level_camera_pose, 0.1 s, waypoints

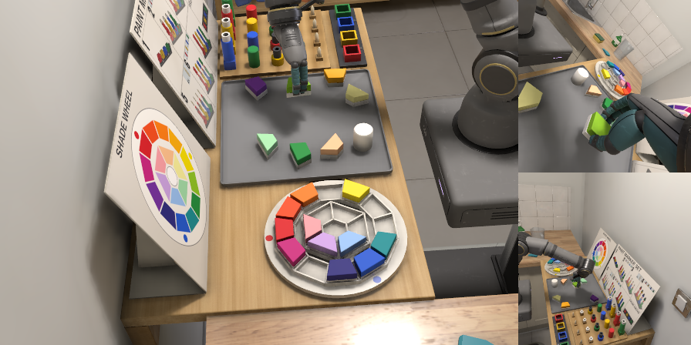R 12 780 939, 0 100 0, 11 0 -99, 26, tips 13 21 104, 18 59 105, 4 59 105. Base. Camera 865, -6 74 67, 100 8 0
R503695485500600500511500401026t500500500i500500500m500500500 B500500500

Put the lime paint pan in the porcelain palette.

R510694469500600500558500418010t502517496i500490497m500494498 B501500500
